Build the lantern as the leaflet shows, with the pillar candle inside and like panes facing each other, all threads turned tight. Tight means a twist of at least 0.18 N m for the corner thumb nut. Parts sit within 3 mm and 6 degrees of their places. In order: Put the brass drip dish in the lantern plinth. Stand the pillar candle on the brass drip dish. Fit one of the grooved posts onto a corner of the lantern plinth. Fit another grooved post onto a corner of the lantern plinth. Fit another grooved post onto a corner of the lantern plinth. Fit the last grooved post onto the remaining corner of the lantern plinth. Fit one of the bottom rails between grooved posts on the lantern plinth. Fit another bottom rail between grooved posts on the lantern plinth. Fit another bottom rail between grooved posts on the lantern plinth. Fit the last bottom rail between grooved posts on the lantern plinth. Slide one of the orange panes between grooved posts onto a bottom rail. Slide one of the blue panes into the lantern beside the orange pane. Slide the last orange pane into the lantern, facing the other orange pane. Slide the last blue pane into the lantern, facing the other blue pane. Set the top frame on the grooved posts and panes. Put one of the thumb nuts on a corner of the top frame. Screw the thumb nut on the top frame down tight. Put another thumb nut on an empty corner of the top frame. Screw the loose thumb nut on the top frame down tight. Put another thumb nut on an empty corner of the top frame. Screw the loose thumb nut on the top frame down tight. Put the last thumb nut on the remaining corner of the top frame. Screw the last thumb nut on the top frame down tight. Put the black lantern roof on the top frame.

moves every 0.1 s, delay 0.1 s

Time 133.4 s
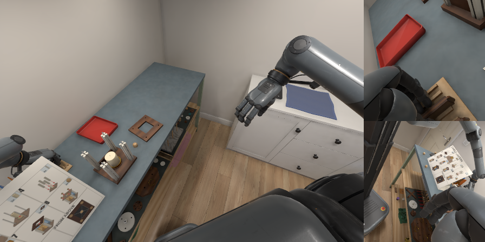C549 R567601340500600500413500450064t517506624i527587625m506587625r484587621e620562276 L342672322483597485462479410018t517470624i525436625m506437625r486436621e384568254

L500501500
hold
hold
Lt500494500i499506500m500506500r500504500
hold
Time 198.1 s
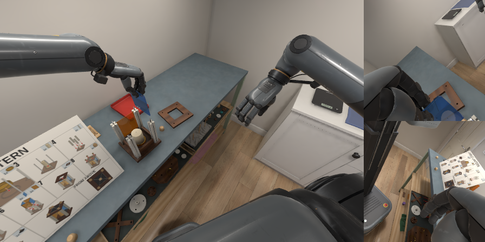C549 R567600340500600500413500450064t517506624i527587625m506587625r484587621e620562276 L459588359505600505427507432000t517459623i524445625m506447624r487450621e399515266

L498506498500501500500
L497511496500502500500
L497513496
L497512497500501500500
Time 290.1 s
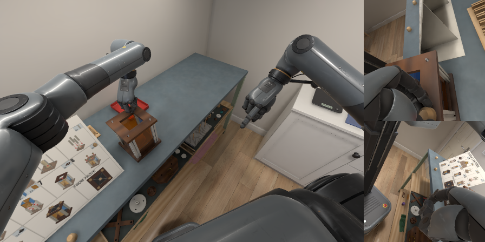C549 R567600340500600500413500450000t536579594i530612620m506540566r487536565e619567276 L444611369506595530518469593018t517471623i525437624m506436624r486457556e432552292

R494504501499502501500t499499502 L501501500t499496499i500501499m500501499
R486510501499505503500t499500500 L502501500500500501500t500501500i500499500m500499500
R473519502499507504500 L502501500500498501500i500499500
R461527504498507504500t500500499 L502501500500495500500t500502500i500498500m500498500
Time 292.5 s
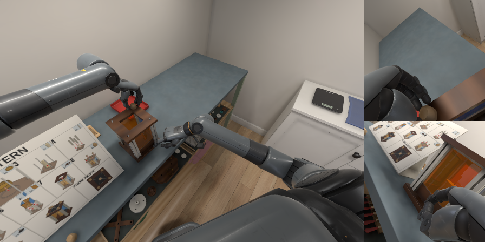C549 R484653342469595500405469501000t535577594i530610620m506540565r487537560e589606287 L446612369494599491449489415031t517477623i526429624m506429624r487460566e396553273

L501501499508472497500
L501500500504488498500
hold
hold
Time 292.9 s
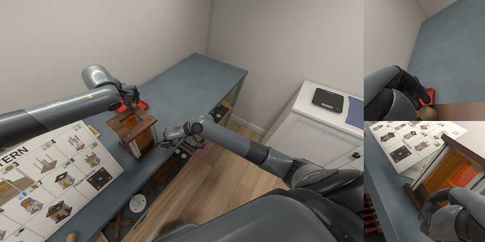C549 R484653342469595500405469501000t535577594i530610620m506540565r487537560e589606287 L446612369500600501487501401031t517477623i526429624m506429624r487460566e392556269

hold
hold
hold
L499500499
hold
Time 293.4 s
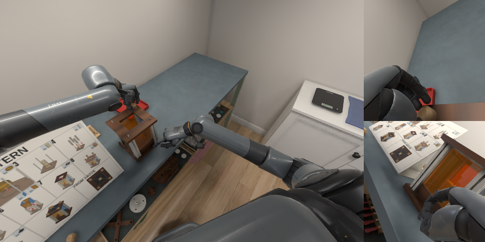C549 R484653342469595500405469501000t535577594i530610620m506540565r487537560e589606287 L446612369500600500487500401031t517477623i526429624m506429624r487460566e392556269

hold
R497503503 L500500500
R494507506
R493508507
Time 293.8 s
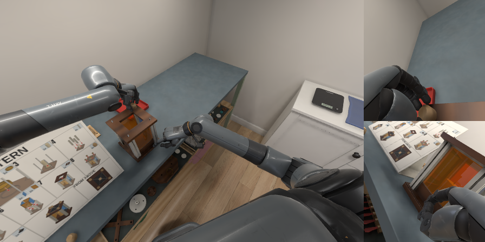C549 R483655344469595500405469501000t535577594i530610620m506540565r487537560e587607288 L446612368500600500487500401031t517477623i526429624m506429624r487460566e392556269

R494507506
R497503503
R499500501
hold
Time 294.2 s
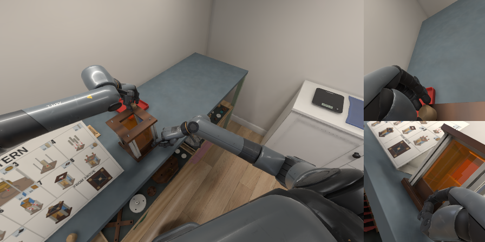C549 R481657345469595500405469501000t535577594i530610620m506540565r487537560e585607289 L446612368500600500487500401031t517477623i526429624m506429624r487460566e392556269

hold
R500501500
R500503500
R500505500
R500505500
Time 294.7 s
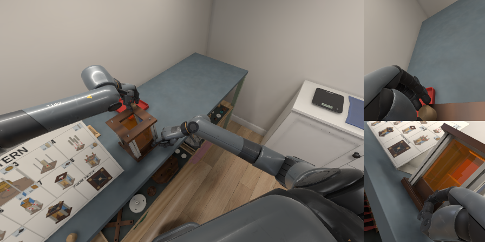C549 R481657345469595500405469501000t535577594i530610620m506540565r487537560e584608289 L446612368500600500486500401031t517477623i526429624m506429624r487460566e392556269

R500506499
R500507499
R500506499500500500500
hold
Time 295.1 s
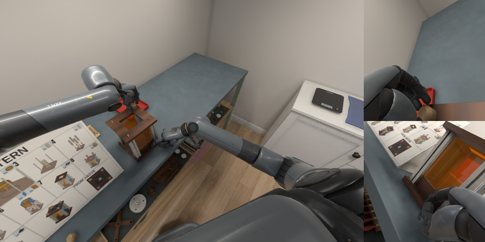C549 R481659346468595501405468501000t535577594i530612619m506540565r487537560e584608289 L446612369500600500486500401031t517477623i526429624m506429624r487460566e392556269

R500506500
Ri500497502
R499506499
hold
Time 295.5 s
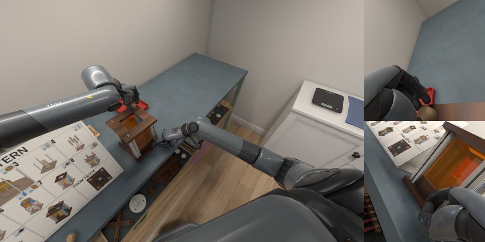C549 R481659346466594501406466501000t535577594i530614619m506540565r487537560e584608288 L445612369500600500487500401031t517477623i526429624m506429624r487460566e392556269

Ri499494503
hold
Ri499492503
Ri499492503 Lt500498500i500502500m500502500
R500507499i499492503 L498501500t500493500i499507500m500508500
Ri499492503 L499501500t500492501i499508501
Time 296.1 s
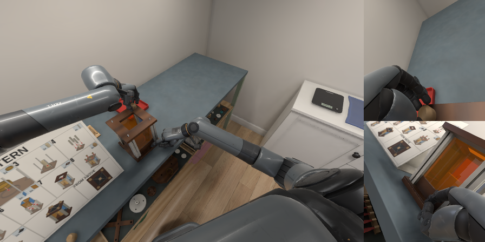C549 R481659346466594501406466501000t535577594i530613620m506540565r487537560e584609288 L445612368500600500487500401027t517475623i525431624m506432624r487460566e392556269

Lt500491498i500504499m500504499r500500499
Ri499491503 Lt502479493i499509497m500509496r500500497
Lt504467484i499516493m500515492
L500500501499501500500t504468485m500516492r500500497
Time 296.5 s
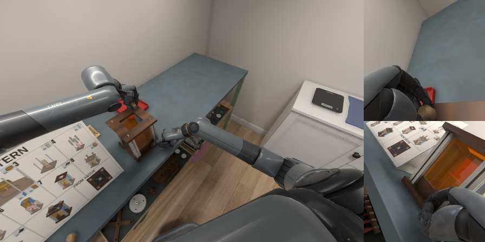C549 R481659346465594501406465501000t535577594i530613620m506540565r487537560e584609288 L445612368500600500487500401017t517468622i525435624m506435624r487460564e392556269

Ri499490503 L499500501499508500500t503474489i499514495m500515494r500500497
L499499501500516500500t502477491i499513496m500514495
Ri499489503 L499500501500519500500r500500497
Ri499489504 L499500501500519500500m500513495r500500497
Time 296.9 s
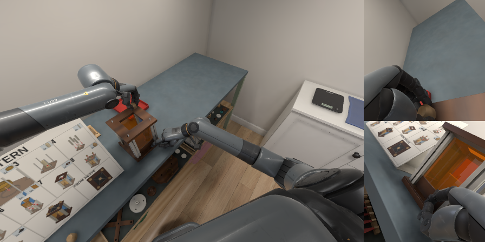C549 R481659346466594501406465501000t535577594i530612620m506540565r487537560e584609288 L445612368500600500468500405016t518468622i525435624m506435624r487460561e391555269

L500500501500519500500
R502508500i499489504 L500500501500519500500t501472488i499516495m500515494r500499498
L500500500500520500500t502469486i499518494m500517493
Ri499488504 L499500500500520500500t502465483i498520493m500518492r500499499
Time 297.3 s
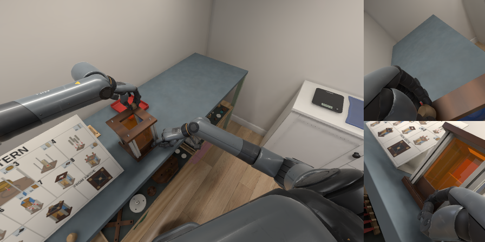C549 R481659346465594501406465501000t535577594i530612620m506540565r487537560e584609288 L445612368500600500442500419015t519467622i525435624m506436624r487459558e392554270

L499501500499520500500m500518491r500499499
Ri499487504 L500501500499518500500r500499499
L500501500500512500500r500499499
hold
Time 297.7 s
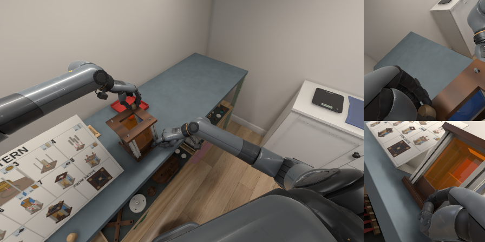C549 R481659346465594501406465501000t535577594i530612620m506540565r487537560e584609288 L445612368500600501424501435015t519467623i525436624m506436624r487458557e394556272

Ri499486505
hold
hold
L500501500499506500500
L500501501499512500500
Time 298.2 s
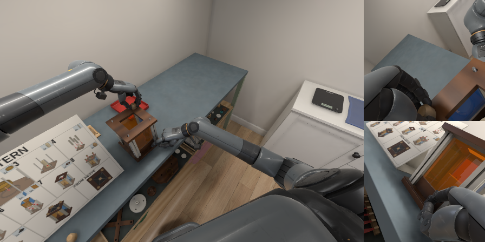C549 R481659346465594501406465501000t535577594i530611620m506540565r487537560e584609288 L445612368500600500423501436015t519467623i525436624m506436624r486458557e395557273

L500501501500514501500
L500501500500514501500t501466483
L500501500500514500500
L499501500499514500500
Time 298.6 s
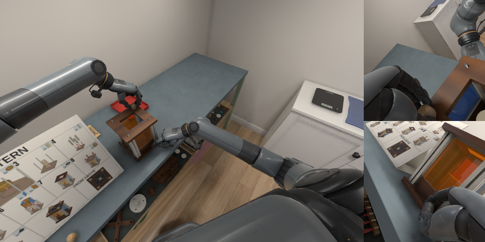C549 R481659346465594501406465501000t535577594i530611621m506540565r487537560e584609288 L445612369500600501413500450015t519467623i525435624m506436624r486458557e398558275

L499501500499515500500e512498509
Ri499486504 L500501500499514500500
L500501500500509500500t499466483
hold
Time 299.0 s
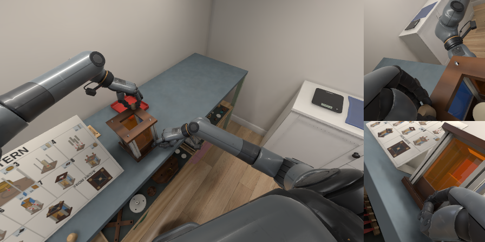C549 R480660346465594501406465501000t535577594i530611620m506540565r487537560e584609288 L445612369501600500405501470015t520467622i525435624m506436624r486458557e403558279

Ri499486504 L499500501500498500500
Ri499485504
hold
hold
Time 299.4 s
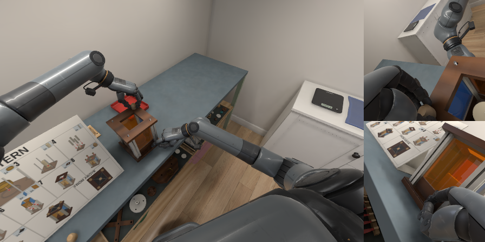C549 R480659346465594501406465501000t535577594i530610620m506540565r487537560e584609288 L445612369501600501405501468015t519467622i525435624m506436624r486458557e403558279

L500500500
L500500500499504501500
L500501500499508501500t498466483
L500501500499512501500
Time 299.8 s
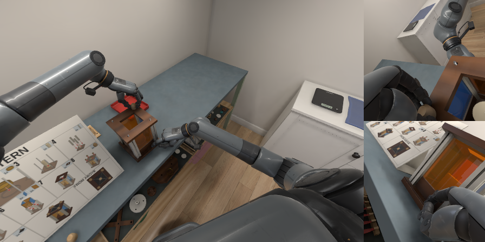C549 R480659346465594501406465501000t535577594i530610620m506540565r487537560e584609288 L445612369500600500405500470015t519467622i525435624m506436624r486458557e403558279

L500500501500498500500
hold
L499500500
R502508500
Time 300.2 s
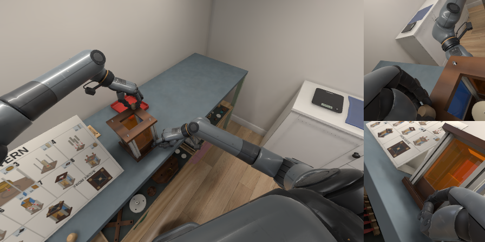C549 R480660346465594501406465501000t535577594i530610620m506540565r487537560e584609289 L445612369500600500404500471015t517467622i525436624m506435624r486458557e404559280

Ri499485504
Lt499477491i499513496m500513495
Lt499494498i500503499m500503499
Lt500501500i500499500m500499500
Lt500501500i500499500m500499500
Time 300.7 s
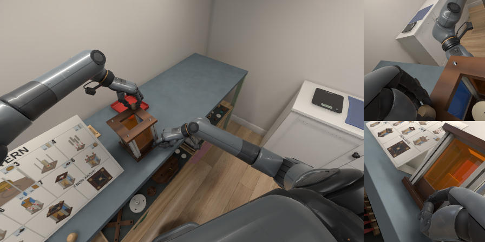C549 R480659346465594501406465501000t535577594i530610620m506540565r487537560e584609288 L445612369500600500404500471017t518468623i525435625m506435624r486458557e404559279

Lt499502500i500499500m500498500
Lt499502500i500498500m500498500
Lt499508500i501493500m500493500r500501502
Ri499485504 Lt499509501m500493500r500501505
Lt500507501i500496500m500496500r500501505
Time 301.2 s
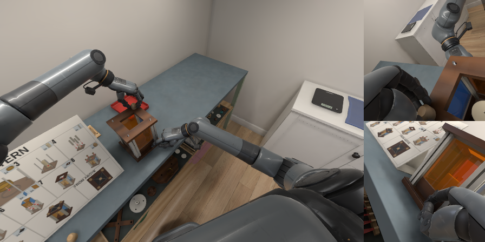C549 R480659346465594501406465501000t535577594i530610620m506540565r487537560e584609289 L445612369500600500404500471024t517472623i526431625m506431624r487458557e404559280

Li500501500m500501500r500501506
Li500501500m500502500r500501505
Lr500501504
Lr500500503
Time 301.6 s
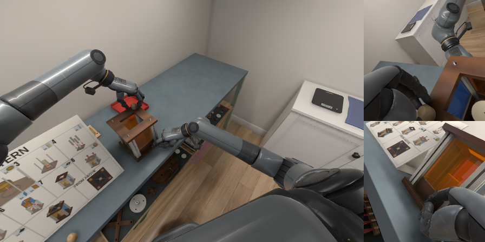C549 R480659346465594501406465501000t535577594i530610620m506540565r487537560e584609289 L445612369500600500404500471034t517479624i526428625m506428624r487460565e404559280

hold
Ri499485505
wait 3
Ri499486504
L500502502
L500502503
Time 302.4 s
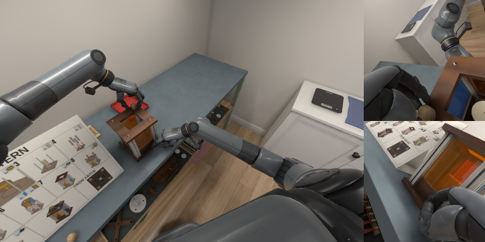C549 R480659346465594501406465501000t535577594i530610621m506540565r487537560e584609289 L445612369500600500404500471034t517479624i526428625m506428624r487459567e404559280

hold
hold
hold
R507500495 L500489502t500503500i500497500m500497500
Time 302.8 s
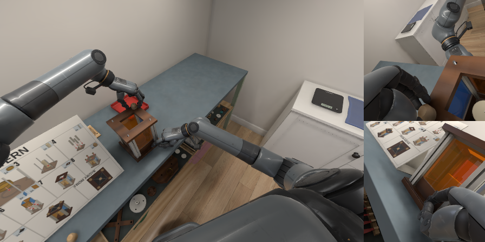C549 R480659346465594501406465501000t535577594i530610621m506540565r487537560e584609289 L445612369500600500404500471034t517479624i526428625m506428624r487459567e404559280

R514491491500500495500i499487503 L497477502
R519481488500498495500i499488502 L483472500
R523472488500495495500i500503499 L467474497500501500500
R533468492500491493500i501510498 L451479493e488488492
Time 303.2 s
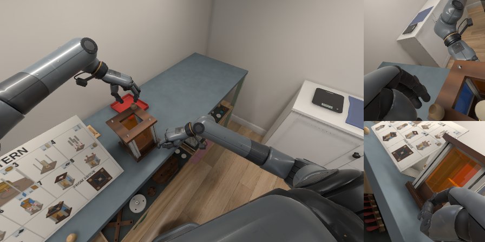C549 R488651341471596500404471498000t535577594i528597624m506540565r487537560e592604286 L437602369500600500404500472040t517481624i526425625m506425625r487459567e402554278

R543468496500487491500i501512497 L442485490499500500500e487489491
R549469499500486491500i501508497 L439490488499499500500e485491487
R551470500500487491500 L440494486500497500500
R552469501500488492500 L441497483500492500500
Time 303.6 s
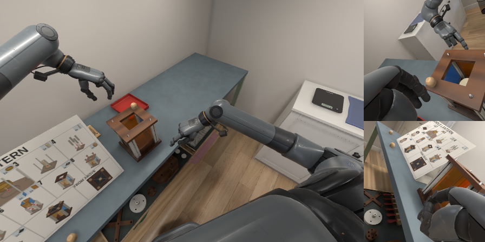C549 R510638340484599497403484480000t535577594i529609621m506540565r487537560e604590288 L412596364500600500405500470040t517482624i526425625m506425625r487459567e395550272

R552469500501488493500i500501500 L441500480499487501500
R551468499501489494500 L441504477499485501500
R550467500500490494500 L442506476500484500500e478499470
R550467500501490494500 L444509475500482500500e479498467
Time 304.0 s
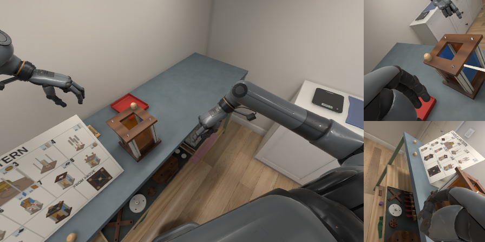C549 R532624340494600497407493464000t535577594i530610621m506540565r487537560e613577285 L386597354500600500413500450040t517482624i526425625m506425625r487459567e385551261

R549466500501490494500 L445511473500481500500e481500468
R548464499501491494500 L446513471500481500500e483501466
R546463499501492495500 L447513469500481500500
R539467499500494497500 L449515468500480500500
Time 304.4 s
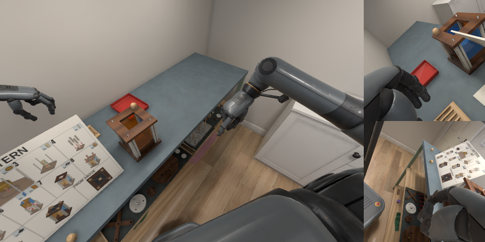C549 R551610340501600500411501454000t535577594i530610621m506540565r487537560e617567281 L364602343500600500429500430040t517482624i526425625m506425625r487459567e379550250

R532471499500497498500 L450516467500480501500
R524479499 L451517466500479501500
R515486499499499499500 L452518465500479500500e494498472
R508493500 L452518463500478500500e496495475
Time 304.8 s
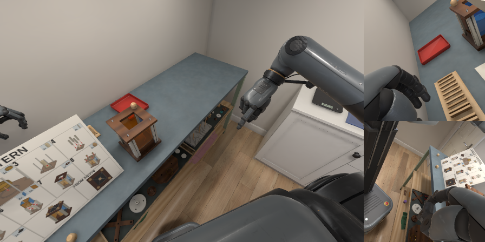C549 R564599339503600501413503450000t535577594i530610621m506540565r487537560e619564277 L342609328500600500455500411040t517482624i526425625m506425625r487459567e375551236

L453518462500478500500
R500500500 L454518461500478500500
L455516460500477501500
L456515459500476501500
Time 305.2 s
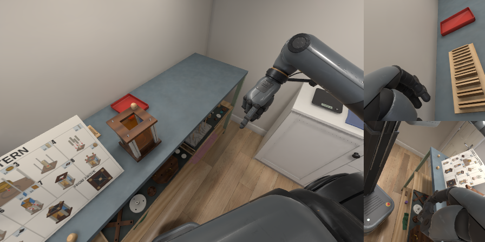C549 R565599339504600500414503450000t535577594i530610621m506540565r487537560e619563277 L319618309500600500492500400040t517482624i526425625m506425625r487459567e373551222

L456515458500476500500
L456513458500476500500
Re500500501 L456511457499475500500e500497491
L457508456499473501500
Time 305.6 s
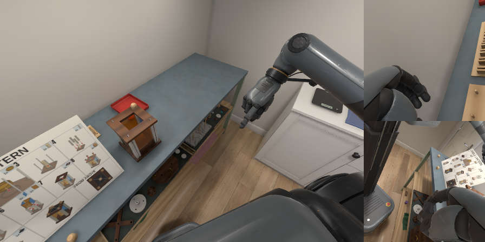C549 R565599339504600500414503450000t535577594i530610621m506540565r487537560e619563277 L300623290500600500529499404040t517482624i526425625m506425625r487459567e373551217

L458504457500472501500
L464502462500474501500
L472500471500478501500
L480499480499484500500
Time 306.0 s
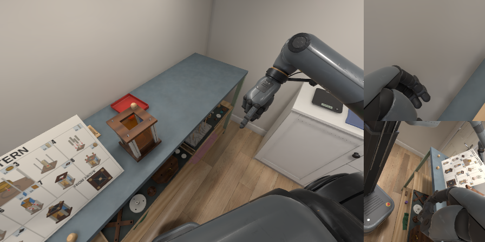C549 R565598339504600500414503450000t535577594i530610621m506540565r487537560e619563277 L285624275500600500560500420040t517482624i526425625m506425625r487459567e373551215

L488498488499489500500
L495499495
L499500499500498501500
L500500500
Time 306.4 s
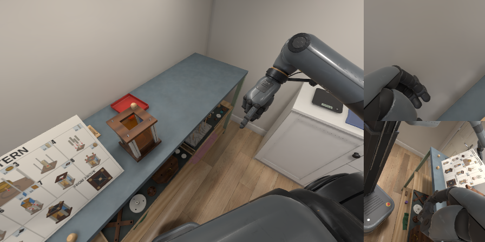C549 R565599339504600500414503450000t535577594i530610621m506540565r487537560e619563277 L280624270500600500571500430040t517482624i526425625m506425625r487459567e373551215

hold
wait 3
L501499499
hold
hold
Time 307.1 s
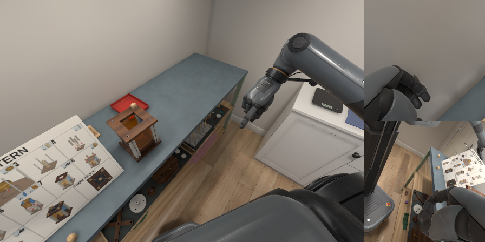C549 R565599339504600500414503450000t535577594i530610621m506540565r487537560e619563277 L280624270499600500571500430040t517482624i526425625m506425625r487459567e373550215

hold
hold
R500504500e500505500 L500505500e499504502
R500512500e500513500 L500512500e499511502
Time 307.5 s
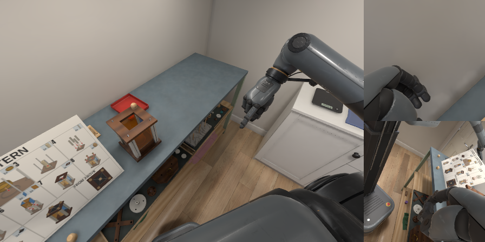C549 R565599339504600500414503450000t535577594i530610621m506540565r487537560e619563277 L280624270499600500571500430040t517482624i526425625m506425625r487459567e373550215

R500520500e500520499 L500519501e500520502
R500525500e500523499 L500525500e500524502
R500527500e500524499 L500527500e500525502
R500524500e500523499 L499524500e500524501
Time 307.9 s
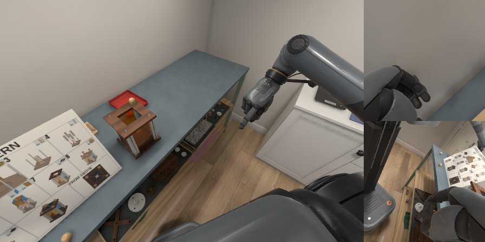C549 R565600339504600500414503450000t535577594i530610621m506540565r487537560e619564276 L280625270500600500571500430040t517482624i526425625m506425625r487459567e373550216

R500519500e500520500 L500519500e500521500
R500518500e500519500 L500518499e500519500
R500515500e500518500 L500514500e500517499
R500508500e500511500 L500508500e501511499
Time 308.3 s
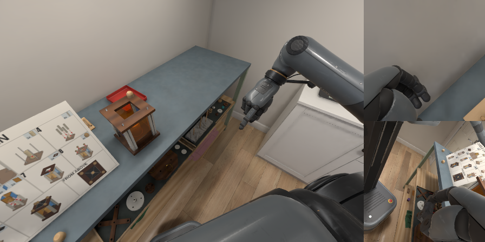C549 R565600339504600500414503450000t535577594i530610621m506540565r487537560e619564277 L280625270499600500571500430040t517482624i526425625m506425625r487459567e373551215

hold
hold
hold
hold
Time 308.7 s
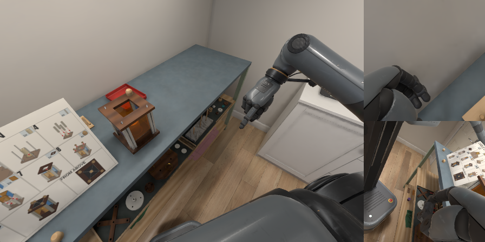C549 R565599339504600500414503450000t535577594i530610621m506540565r487537560e619564277 L280624270499600500571500430040t517482624i526425625m506425625r487459567e373551215

L500507494
L500514489500500499500
L500519490
L500521494
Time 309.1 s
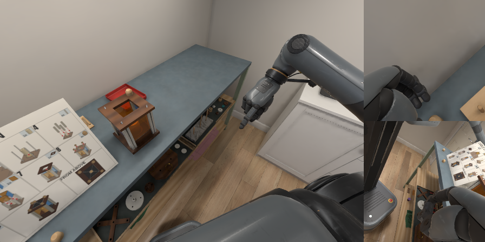C549 R565599339504600500414503450000t535577594i530610621m506540565r487537560e619564277 L280629267500600500571500430040t517482624i526425625m506425625r487459567e373553215

L500519498
L500515500
L500509500
hold
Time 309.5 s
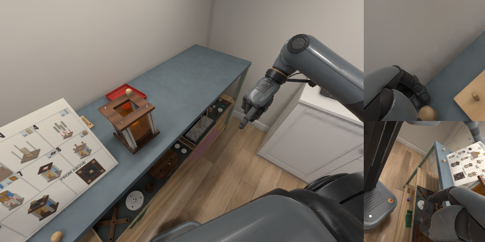C549 R565599339504600500414503450000t535577594i530610621m506540565r487537560e619564276 L280636266500600500571499430040t517482624i526425625m506425625r487459567e373557217

hold
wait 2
Lt500496500i500503500m500503500
Lt500494500i500505500m500505500
Lt500494500i500505500m500505500
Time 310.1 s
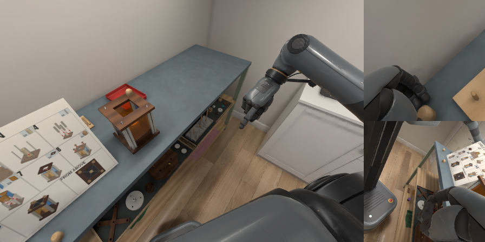C549 R565599339504600500414503450000t535577594i530610621m506540565r487537560e619564277 L280636266500600500571500430035t517479624i526427625m506427625r487459567e373557217

Lt500495500i500505500m500505500
Lt500495500i500505500m500505500
Li500505500m500505500
Lt500496500i499505500m500505500
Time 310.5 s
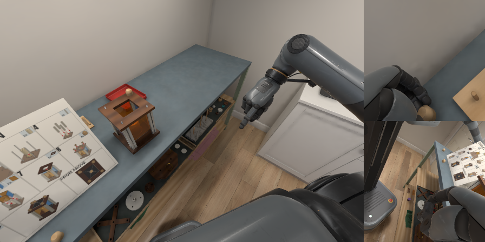C549 R565599339504600500414503450000t535577594i530610621m506540565r487537560e619564277 L280636266500600500571500430024t517473624i525433625m506433625r487459567e373557217

Lt500495500i499505500m500505500
Lt499500500i499506500m500501500
Lt500496499i500502499m500502499
Lt501489497i500505498m500505498r500500498
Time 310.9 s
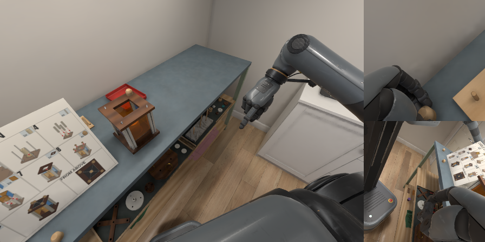C549 R565599339504600500414503450000t535577594i530610621m506540565r487537560e619564277 L280636266500600500571500430020t517473624i525438625m506436625r487459567e373557217

Lt502481494i500507497m500508497r500500497
Lt502485495i500506498m500506497
Lt501486496i499507498m500507497r500500497
Lr500500497
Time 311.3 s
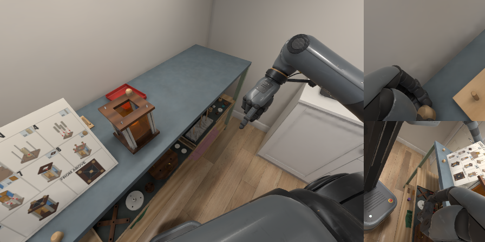C549 R565599339504600500414503450000t535577594i530610621m506540565r487537560e619564277 L280636266500600500571500430017t517470623i525437625m506436624r487459564e373557217

hold
Lr500500497
hold
R500497500 L501497500
R500493500e500494500 L501493500r500499497e500491500
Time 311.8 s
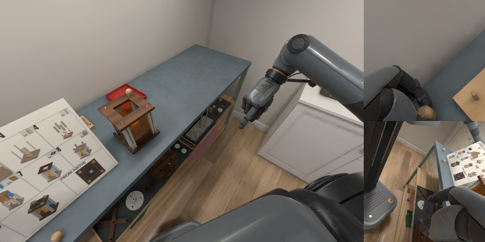C549 R565599339504600500414503450000t535577594i530610621m506540565r487537560e619564277 L280636266500600500571500430017t517470623i525437624m506436624r487459560e373557217

R501488500e500487499 L500488499e499486501
R501484499e500483499 L500484500e500484501
R500480499e500480500 L500480500e500480500
R500476500e500478501 L500475499r500499499e500477499
